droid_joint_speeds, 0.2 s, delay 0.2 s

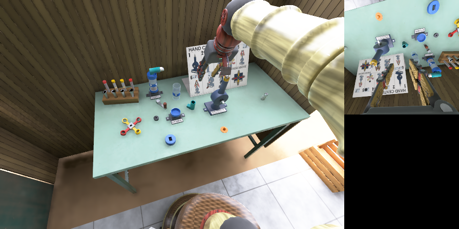R joints -17 -7 13 94 1 56 -3, 569 172 311, 38 13 -92, -34 94 -1, 48. Torso joints 49. Base. Camera 46 209 710, 57 13 -81, 22 -98 0

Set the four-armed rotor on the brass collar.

[-0.36, -0.08, 0.11, 0.19, 0.07, -0.25, -0.07, 0.63, 0.000, 0.000, 0.000, 0.00]
